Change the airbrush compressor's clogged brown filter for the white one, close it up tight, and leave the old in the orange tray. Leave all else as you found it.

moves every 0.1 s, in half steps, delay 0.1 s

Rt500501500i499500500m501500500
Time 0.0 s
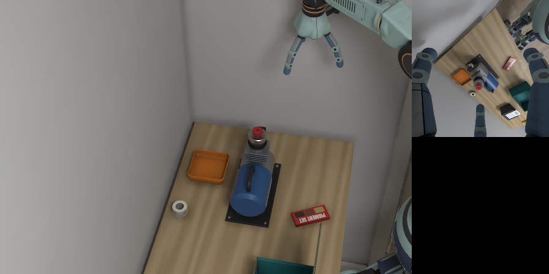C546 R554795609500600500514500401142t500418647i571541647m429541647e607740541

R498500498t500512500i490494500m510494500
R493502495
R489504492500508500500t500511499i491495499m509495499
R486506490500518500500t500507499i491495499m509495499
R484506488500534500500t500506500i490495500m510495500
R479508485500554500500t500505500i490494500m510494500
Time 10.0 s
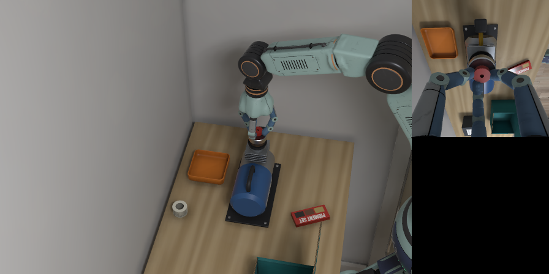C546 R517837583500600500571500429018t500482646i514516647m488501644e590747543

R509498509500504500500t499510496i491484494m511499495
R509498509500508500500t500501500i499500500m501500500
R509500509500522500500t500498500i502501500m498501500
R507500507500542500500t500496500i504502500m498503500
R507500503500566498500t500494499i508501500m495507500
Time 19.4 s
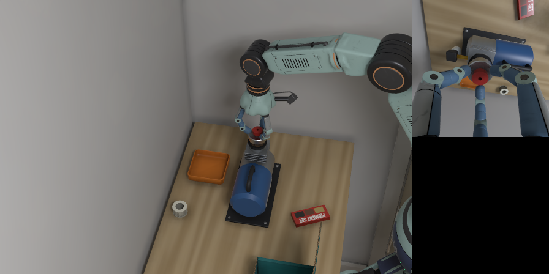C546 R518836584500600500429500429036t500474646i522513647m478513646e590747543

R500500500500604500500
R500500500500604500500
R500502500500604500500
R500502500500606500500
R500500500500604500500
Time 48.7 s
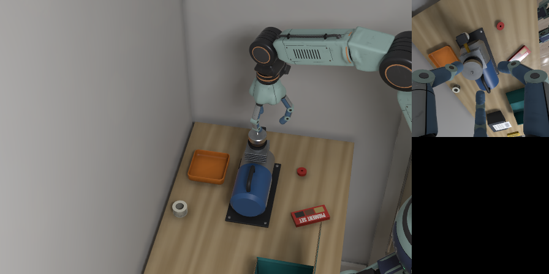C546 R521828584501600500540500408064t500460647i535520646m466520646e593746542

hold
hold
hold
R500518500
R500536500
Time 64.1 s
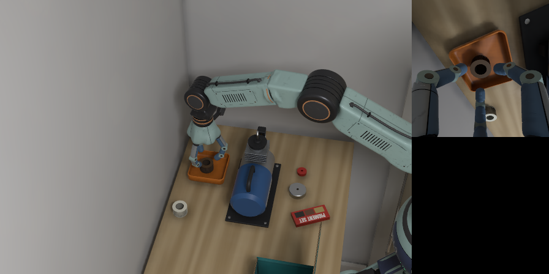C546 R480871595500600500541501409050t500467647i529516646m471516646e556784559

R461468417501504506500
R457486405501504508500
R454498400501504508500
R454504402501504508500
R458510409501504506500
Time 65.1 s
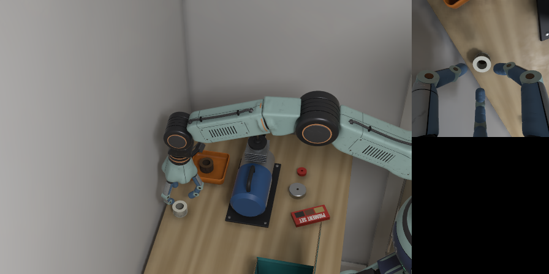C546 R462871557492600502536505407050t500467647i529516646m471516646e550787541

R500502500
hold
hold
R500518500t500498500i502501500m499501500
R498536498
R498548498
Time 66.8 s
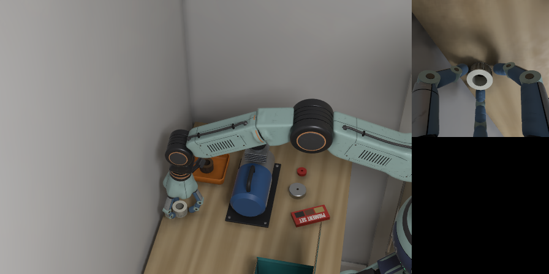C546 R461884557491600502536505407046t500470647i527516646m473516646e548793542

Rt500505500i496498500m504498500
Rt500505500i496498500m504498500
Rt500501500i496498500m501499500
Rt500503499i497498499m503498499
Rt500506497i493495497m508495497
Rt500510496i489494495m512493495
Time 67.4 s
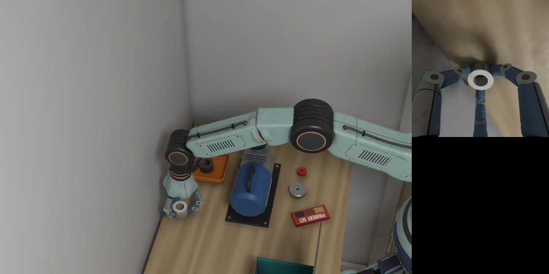C546 R461884557491600502536505407039t500474647i524514647m476514647e548793542

R500498500
R500478500m510494496
R500454500
R502426502t500508497
R507406503
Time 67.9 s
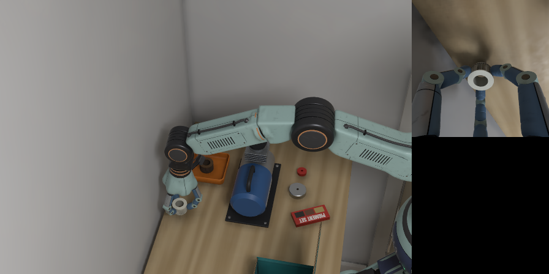C546 R462878557491600502536505407037t500475646i523514646m477514646e550789541

R513394506
R520396511
R524394512
R528394514
R533398515
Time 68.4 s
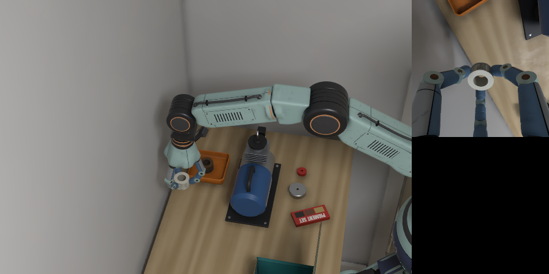C546 R466849559491600502536505407037t500475646i523514646m477514646e558775542

R539404518
R557420528
R575438537
R590464543
R596488546
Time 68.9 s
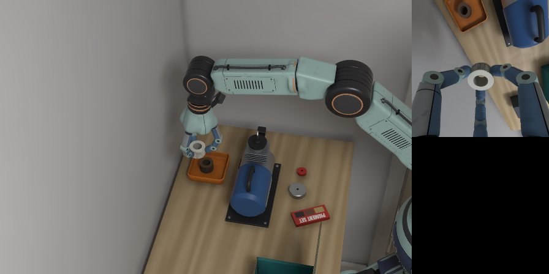C546 R481828566491600502536505407037t500475646i523514646m477514646e573759542

R600500547
R598502547
R596504546
R592504544
R577502537
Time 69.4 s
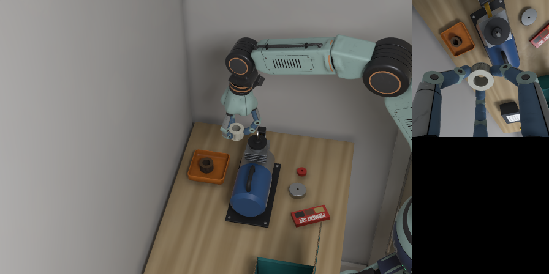C546 R506828578491600502536505407037t500475646i523514646m477514646e589748541

R555502526
R526502514
hold
R500500500
hold
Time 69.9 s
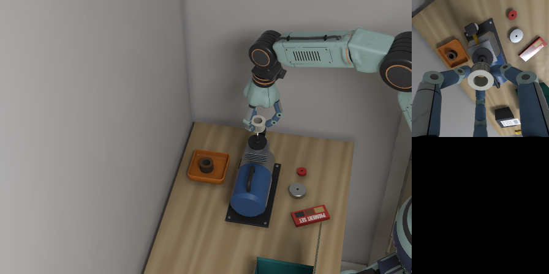C546 R518828584491600502536505407037t500475646i523514646m477514646e596744540

R500502500
R500518502
R500534502
R500544502
R500546500
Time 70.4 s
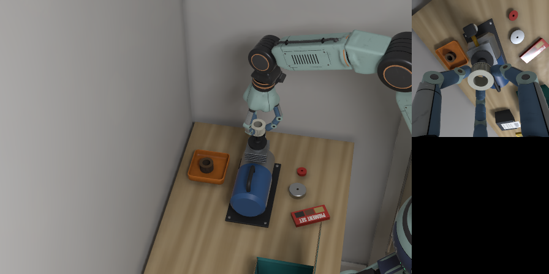C546 R518833584492600502536505407037t500475646i523514646m477514646e595745541

R500540500
R500528500
R500522500
R500518500
R500510500
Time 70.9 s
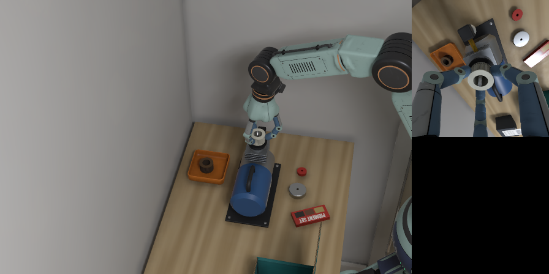C546 R518842584491600502536505407037t500475646i523514646m477514646e592746542

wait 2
Rt500504499i495498498m505497498
Rt500501500i500500501m501500500
Rt500498500i502501500m498501500
Rt500496500i503502500m496502500
Rt500488500i509505500m491505500
Rt500487500i510506500m490506500
Rt500491500i507504500m493504500
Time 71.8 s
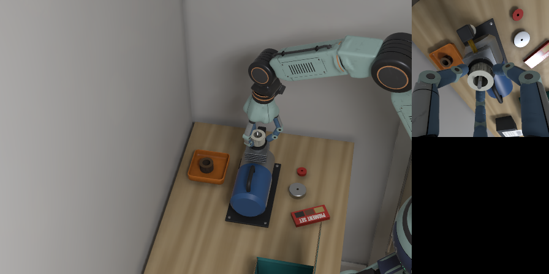C546 R518843584491600502536505407056t500464647i531518646m469518646e592746542

hold
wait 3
R500498500
R500488500
R500474500
R502456500
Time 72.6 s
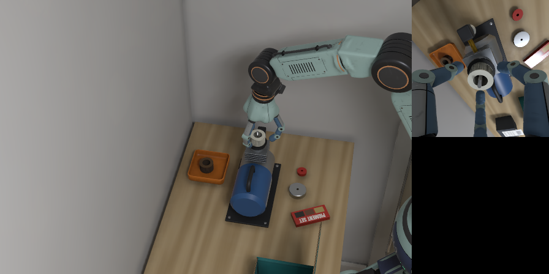C546 R518841584491600502536505407063t500461647i534520646m466520646e593746542

R506440497
R522438488500500498500
R549452476
R572472467499500496500
R583496461499500494500
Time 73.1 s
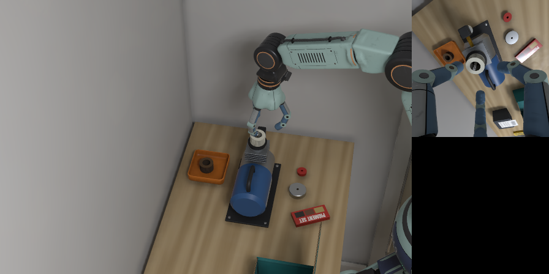C546 R525827581492600502536505407063t500461647i534520646m466520646e604741535

R579524463497502492500
R566554469497502492500
R547576478499500494500
R528592486499500494500
R515598492499500494500
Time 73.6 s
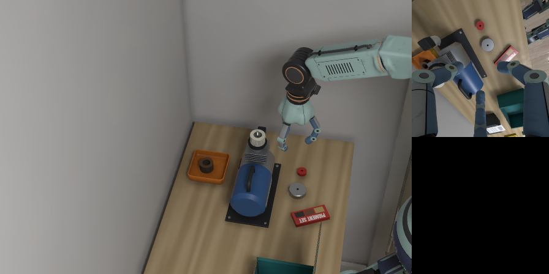C546 R542837573497600501535502406063t500461647i534520646m466520646e612739531

R509602495
R510600496500500498500
R510598496
R508582497
R508564497
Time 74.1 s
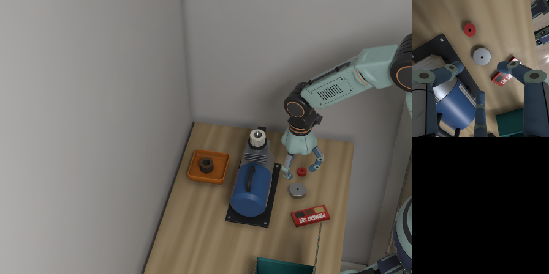C546 R546867571500600500535500406063t500461647i534520646m466520646e597744538

R506540497
R502516498
hold
R500500500
hold
R500508500
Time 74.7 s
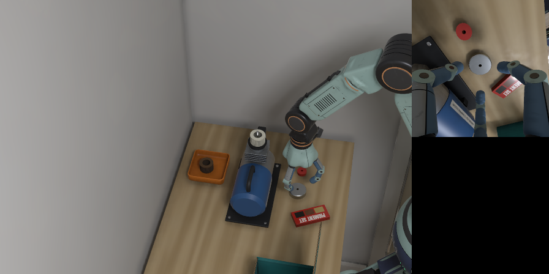C546 R546874571500600500535500406063t500461647i534520646m466520646e594745540

R500524500
R500540500
R500546500
R500542498
R500532498
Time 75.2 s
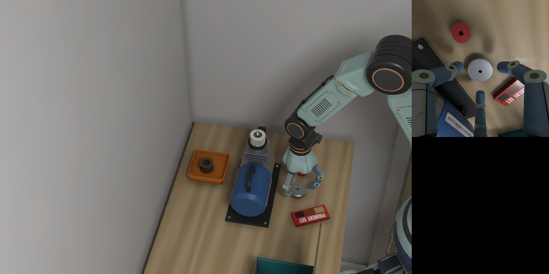C546 R546883571500600500535500406063t500461647i534520646m466520646e587749543

R500520500
R500508500
hold
hold
Rt500505500i496498500m504498500
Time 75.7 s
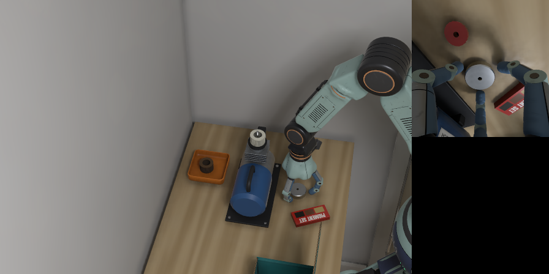C546 R546886570500600500535500406063t500461647i534520646m466520646e585750544

hold
Rt500505500i496498500m504498500
Rt500505500i496498500m504498500
Rt500505500i496498500m504497500
Rt500505500i496498500
Rt500505500i496498500m504498500
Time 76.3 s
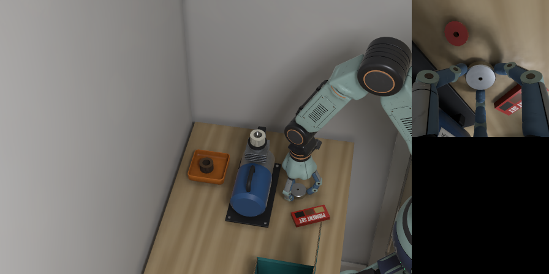C546 R546886570500600500535500406049t500469647i528517646m472517646e585750544

Rt500503499i497498499m503498499
Rt500507497i492495497m508495497
Rt500510496i487491495m513492495
R500488500t500511496i487491495m514492495
R500468500
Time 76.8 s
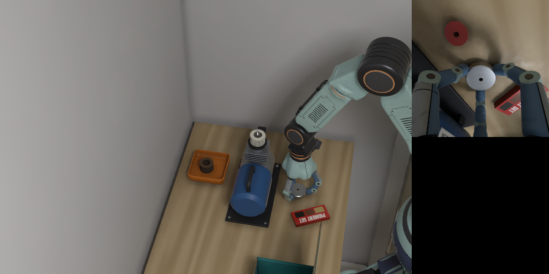C546 R546885570500600500535500406045t500470646i527516646m473516646e586750544

R500440500i487492495
R500416502
R498400502
R492394503
R488392504
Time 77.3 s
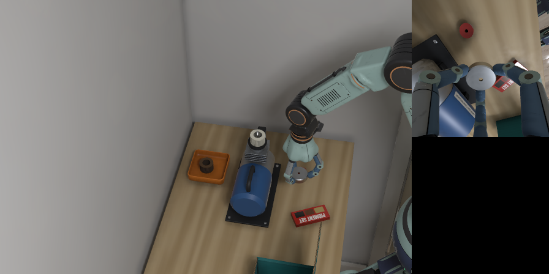C546 R546862571499600500535501406045t500470646i527516646m473516646e601742536

R489392506
R485392506
R481392509
R468406515
R445428525
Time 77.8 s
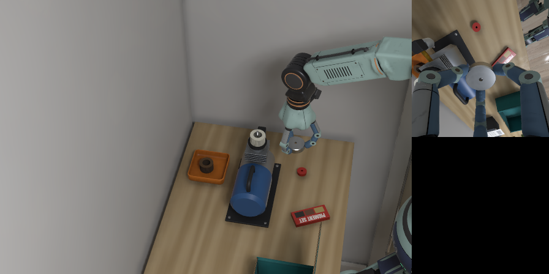C546 R542836573500600501535501406045t500470646i527516646m473516646e610739531

R425458536
R411490542
R415508540
R432512531
R456508519
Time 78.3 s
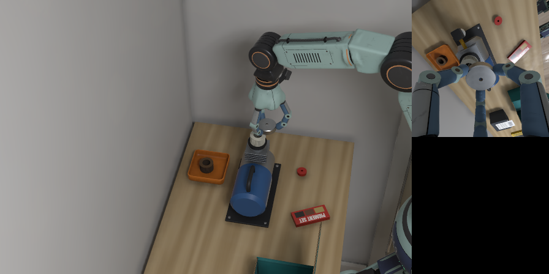C546 R520829583501600500535500406045t500470646i527516646m473516646e594745541

R481504509
hold
R500500500
hold
R500508500
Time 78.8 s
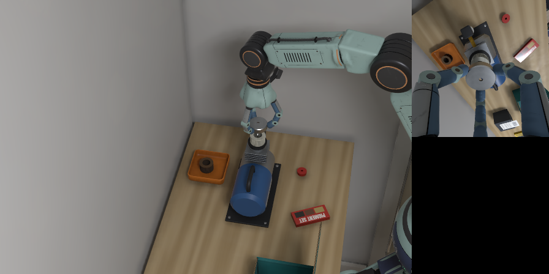C546 R518830584500600500535500406045t500470646i527516646m473516646e592746542

R498524502
R498534502
R498534500
R500528500
R502522500
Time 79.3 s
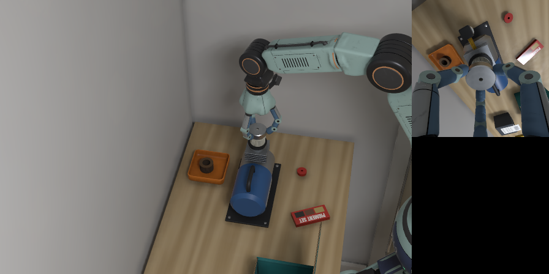C546 R518837584500600500535500406045t500470646i527516646m473516646e590748543

R502518500
R500518500
R500514500
Ri486493495
hold
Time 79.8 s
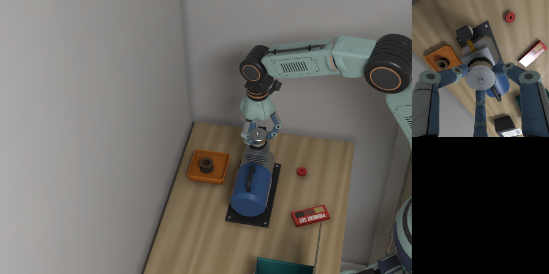C546 R518841584500600500535500406045t500470646i527516646m473516646e589748544

hold
Rt500505499i493496498m507496498
Rt500499500i500499500m501500500
Rt500498500i502501500m498501500
Rt500496500i504502500m497502500
Rt500494500i505503500m495503500
hold
Ri502501500
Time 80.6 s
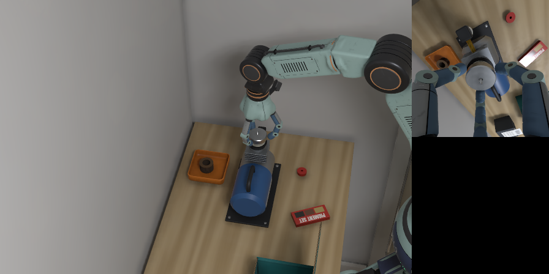C546 R518841584500600500535500406057t500464647i532518646m468518646e589748544

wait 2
R500498500
R500488500
R500474500
R502458502
R508446501
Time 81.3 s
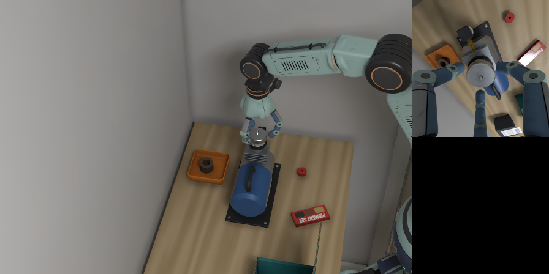C546 R518837584500600500535500406059t500463647i532519646m467519646e590747543

R529446504
R558458507
R580480510
R593502512
R587528511
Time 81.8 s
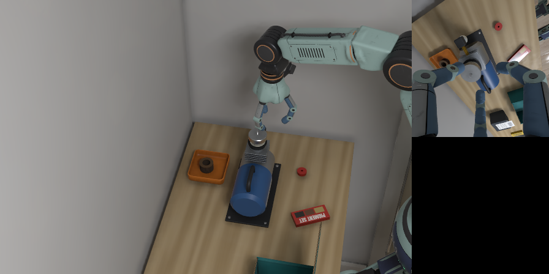C546 R532827586499600500535500406059t500463647i532519646m467519646e603741538

R574556509500502498500
R554578506
R533592505
R521598503
R516598501
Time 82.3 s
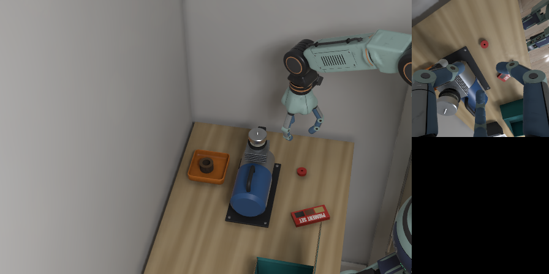C546 R547846588500600500534500406059t500463647i532519646m467519646e603741538

R516596501
R516596501
R512582502
R510566500
R506542501
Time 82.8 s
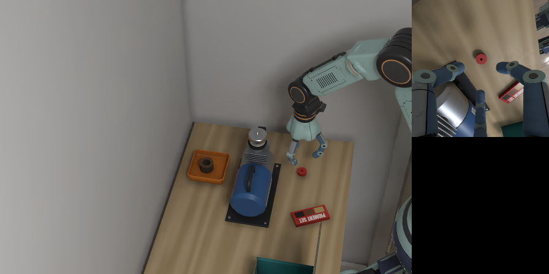C546 R551870589500600500534500406059t500463647i532519646m467519646e594746546

hold
R500502500
hold
hold
R500516500t500505500i496498500m504498500
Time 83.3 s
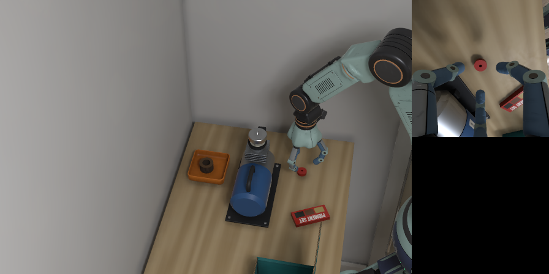C546 R551874588500600500534500406059t500463647i532519646m467519646e593747547

R502534498
R502544498t500505500m504498500
R500544498t500505500i496498500m504498500
R500538500i496498500m504498500
R500526500t500501500i499499500m501499500
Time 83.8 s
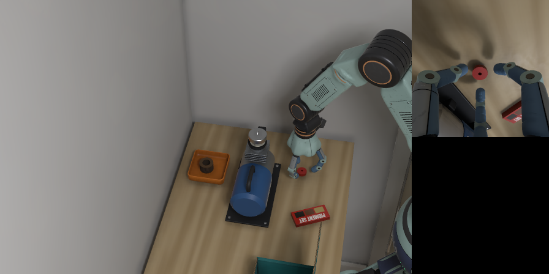C546 R552884588500600500534500406048t500469647i528516646m472516646e588750551

R500512500t500504499i495497499m505497499
Rt500501500i499499500m501499500
Rt500504499i496497499m504497499
R500500500t500499501i501500501m500500501
Rt500504501i497498501m503498501
Rm503498501
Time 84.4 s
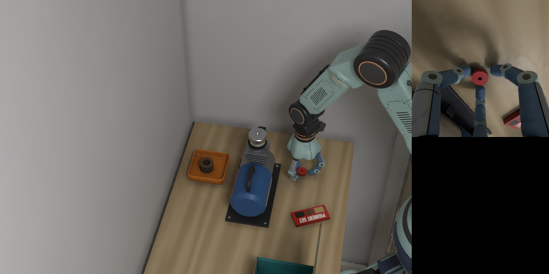C546 R552886588500600500534500406039t500473647i524514646m476514647e586752552

Rt500505500i496498500m504498500
Rt500506500i495497500m505497500
Rt500506500i495498500m505497500
Rt500506500i495498500m505497500
Rt500506500i495497500m505497500
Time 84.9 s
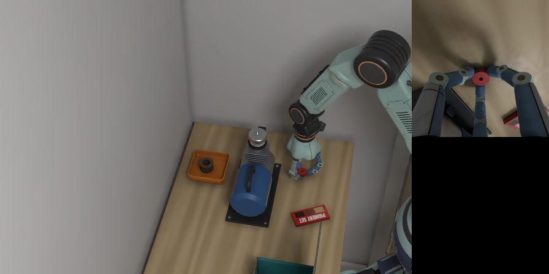C546 R552886588500600500534500406026t500480647i519511647m481511647e586752552

Rt500504498i495497498m505497498
Rt500510495i487492493m513493493
Rt500515491i480488487m520488487
R500498500t500516491i480488487m521488487
R500478500i481488488
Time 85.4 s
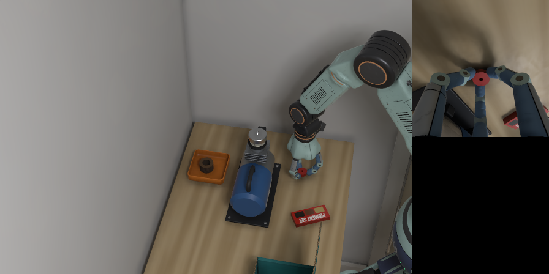C546 R552886588500600500534500406021t500483646i516510646m483509646e586752552

R500454500m520490488
R498426500
R496406499
R494394499t500514494i483490491m518491490
R488392498t500515492i481489489m520489488
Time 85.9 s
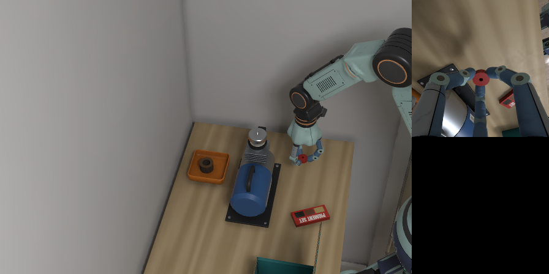C546 R551865588500600500534501406021t500483646i517510646m483509646e597744543

R484392499
R480396499i481488489
R475394498500490500500
R469400497498480500500
R448414494498472498500
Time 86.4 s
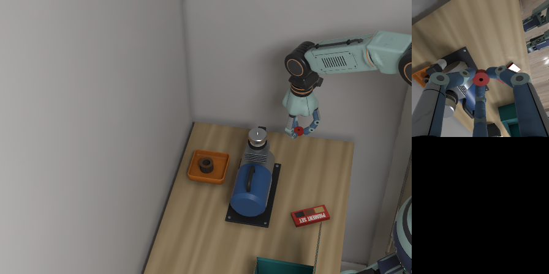C546 R545836587500600500541500409021t500483646i517510646m483509646e607740536

R426434491500468498500
R405464488500466500500
R401490487498468500500
R415502489498470500500
R438504493500476502500
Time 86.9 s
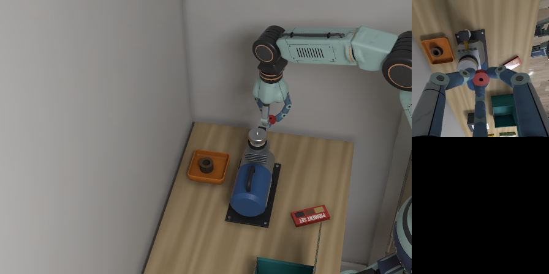C546 R524827584501600500564499423021t500483646i517510646m483509646e598743540

R467502495500486502500
Rt500511496i487491493m515493493
hold
hold
R498518502i487492493
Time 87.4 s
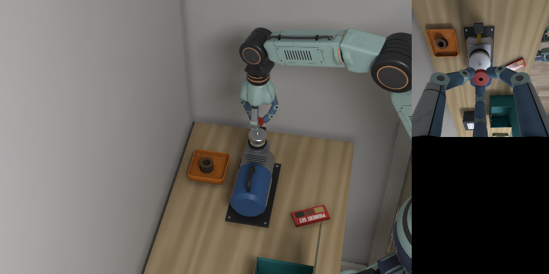C546 R518827584500600500570500429022t500482647i517509646m483509646e592746542

R497536505
R498538502
R500528500
R500522500
R500518500
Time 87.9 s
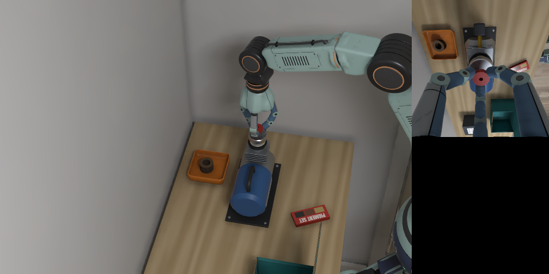C546 R518835584500600500570500429022t500482647i517509646m483510646e590747543

R500510500
Rt500512494i485492492m515491492
Rt500513493i483491491m517490490
Rt500515493i481490490m519489489
R500504500500506500500t500516492i480489489m520489488
R500504500500532500500
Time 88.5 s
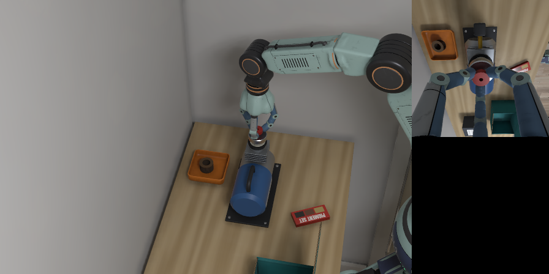C546 R518836584500600500570500429022t500483646i517509646m483510646e590748543

R500502500500564500500
R500502500500588500500
R502504500500600500500
R500504500500604500500
R500502500500606498500
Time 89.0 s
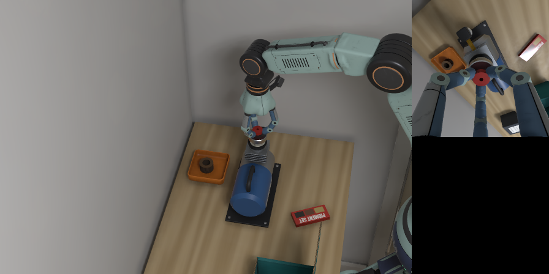C546 R518836584499600500508500400021t500483646i518509646m484510646e590747543

R500502498500604498500i479491489m518488489
R500504498500606500500
R500502498500606500500
R500502498500604500500
R498504498500604500500
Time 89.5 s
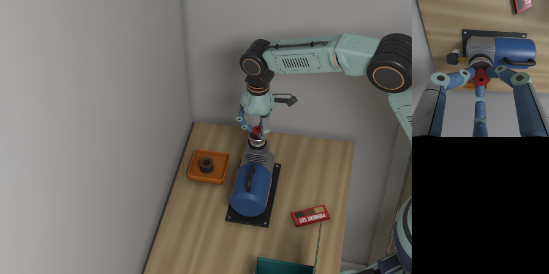C546 R518836584500600500422500437021t500483646i517509646m483509646e590747543

R498502498500606500500
R498502500500606500500
R498504500500608500500
R498502500500606500500
R498502500500606500500
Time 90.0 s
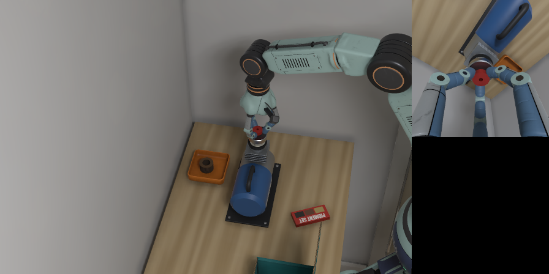C546 R518836584500600500404500529021t500482646i517509646m483509646e590747543

R498504500500606500500
R498502500500606500500
R498502500500604500500
R498502500502606500500
R500502500502608500500
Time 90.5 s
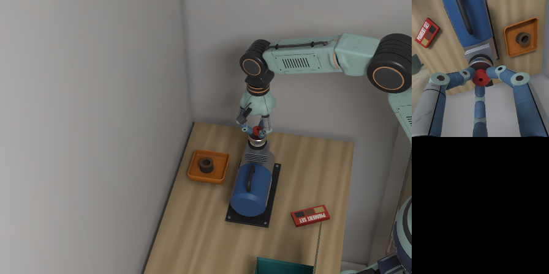C546 R518836584500600500471500596021t500483646i516510646m483509646e590747543

R500502502500606500500
R500502502500604500500
R500502502500606500500
R502502502500606500500
R502502500500606500500
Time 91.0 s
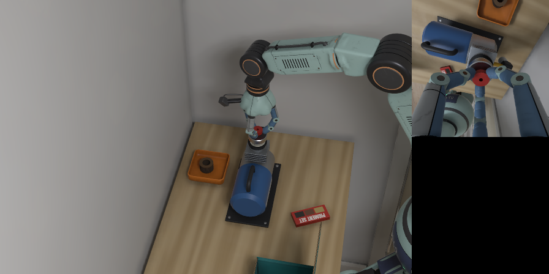C546 R518836584500600500555500584021t500483646i516510646m483509646e590747543

R502502500500606498500
R502502500500606498500
R502504500500606498500
R504502499500598500500
R504502499500562500500
